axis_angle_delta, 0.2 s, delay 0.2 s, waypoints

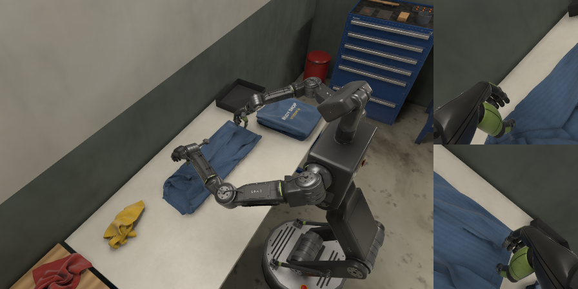R 607 -195 92, -9 0 -100, 100 -2 -9, 35, tips 14 22 125, 21 72 125, 4 72 125, -13 73 122, -28 74 109. L 701 210 104, 9 -2 -100, -97 22 -9, 34, tips 15 -22 124, 21 -72 126, 4 -72 126, -12 -72 122, -28 -74 109. Base. Camera -96 884 1294, 44 -53 -73, -80 -60 -6

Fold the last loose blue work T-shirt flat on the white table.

right position: -3.2 3.0 0.1; rotation: -0.13 -0.80 -0.59 11.0; gripper: 3.4; thumb: 0.0 0.0 0.0; index: 0.0 -0.1 0.0; middle: 0.0 -0.1 0.0; ring: 0.0 -0.1 0.0; little: 0.0 0.0 0.0
left position: -3.6 1.7 0.0; rotation: -0.28 -0.90 -0.34 9.4; thumb: 0.0 0.0 0.0; index: 0.0 0.0 0.0; middle: 0.0 0.1 0.0; ring: 0.0 0.1 0.0; little: 0.0 0.0 0.0
base: -0.1 -0.1 0.0
